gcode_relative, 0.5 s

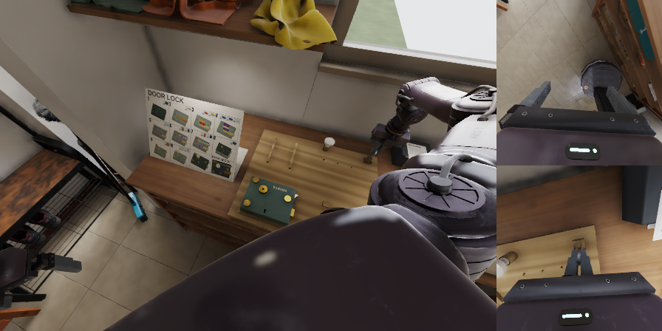R 268 -748 85, 0 0 -100, -84 -55 0, 4. L 333 310 265, 0 0 -100, 0 -100 0, 110. Base. Head -30 56. Camera 115 -38 697, 49 -28 -83, -50 -86 0

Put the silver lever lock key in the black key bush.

T1 G91 G1 X0.2 Y0.4 Z16.0 A0.0 B0.0 C0.0 S0.2
